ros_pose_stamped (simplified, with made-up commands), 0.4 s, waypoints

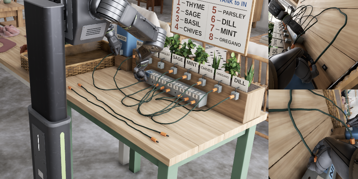R 514 87 31, 41 -24 -88, 0 97 -26, 5, tips 14 27 91, 15 52 92, 6 37 62, -8 34 55, -18 33 50. L 540 380 105, 32 25 -92, 1 96 27, 0, tips 17 -32 89, 16 -46 90, 5 -38 52, -9 -37 46, -18 -35 42. Base. Camera -813 -1364 826, 60 69 -39, 76 -64 4
right_pose: {position: {x: 0.5139, y: 0.0869, z: 0.0307}, orientation: {x: -0.028, y: 0.970, z: -0.128, w: 0.205}}
right_gripper: {position: 0.0050}
right_thumb: {thumb_x: 0.0144, thumb_y: 0.0267, thumb_z: 0.0910}
right_index: {index_x: 0.0151, index_y: 0.0517, index_z: 0.0920}
right_middle: {middle_x: 0.0055, middle_y: 0.0369, middle_z: 0.0619}
right_ring: {ring_x: -0.0085, ring_y: 0.0343, ring_z: 0.0549}
right_little: {little_x: -0.0181, little_y: 0.0328, little_z: 0.0499}
left_pose: {position: {x: 0.5397, y: 0.3801, z: 0.1048}, orientation: {x: 0.025, y: 0.978, z: 0.131, w: 0.158}}
left_gripper: {position: 0.0000}
left_thumb: {thumb_x: 0.0168, thumb_y: -0.0324, thumb_z: 0.0887}
left_index: {index_x: 0.0162, index_y: -0.0460, index_z: 0.0901}
left_middle: {middle_x: 0.0054, middle_y: -0.0383, middle_z: 0.0525}
left_ring: {ring_x: -0.0087, ring_y: -0.0367, ring_z: 0.0463}
left_little: {little_x: -0.0184, little_y: -0.0353, little_z: 0.0422}
base: {forward: 0.0000, left: 0.0000, turn_left: 0.000}

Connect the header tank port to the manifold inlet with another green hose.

right_pose: {position: {x: 0.5155, y: 0.0868, z: 0.0298}, orientation: {x: -0.028, y: 0.970, z: -0.128, w: 0.205}}
right_gripper: {position: 0.0000}
right_thumb: {thumb_x: 0.0144, thumb_y: 0.0305, thumb_z: 0.0909}
right_index: {index_x: 0.0153, index_y: 0.0450, index_z: 0.0919}
right_middle: {middle_x: 0.0055, middle_y: 0.0375, middle_z: 0.0612}
right_ring: {ring_x: -0.0085, ring_y: 0.0343, ring_z: 0.0544}
right_little: {little_x: -0.0175, little_y: 0.0330, little_z: 0.0491}
left_pose: {position: {x: 0.5476, y: 0.3789, z: 0.1051}, orientation: {x: 0.022, y: 0.978, z: 0.131, w: 0.159}}
left_thumb: {thumb_x: 0.0186, thumb_y: -0.0540, thumb_z: 0.0742}
left_index: {index_x: 0.0206, index_y: -0.0263, index_z: 0.0753}
left_middle: {middle_x: 0.0054, middle_y: -0.0383, middle_z: 0.0526}
left_ring: {ring_x: -0.0088, ring_y: -0.0370, ring_z: 0.0460}
left_little: {little_x: -0.0178, little_y: -0.0344, little_z: 0.0429}
base: {forward: 0.0001, left: 0.0000, turn_left: 0.000}
